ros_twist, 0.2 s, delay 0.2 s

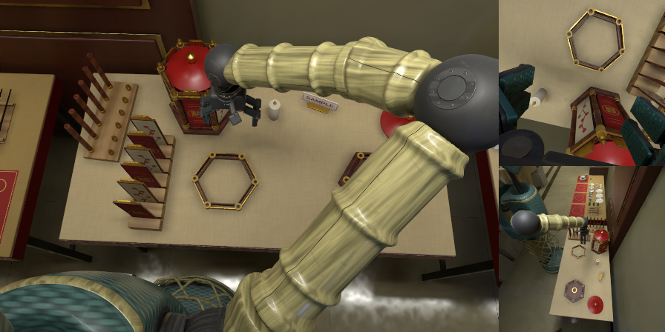R 619 -191 328, 0 0 -100, 0 100 0, 112. Base. Camera 149 -276 1252, 34 3 -94, 5 -100 -1

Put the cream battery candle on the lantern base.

twist: {linear: {x: 0.002, y: 0.004, z: -0.001}, angular: {x: 0.00, y: 0.00, z: 0.00}}
gripper: {position: 0.112}
cmd_vel: {linear: {x: 0.000, y: 0.000}, angular: {z: -0.03}}
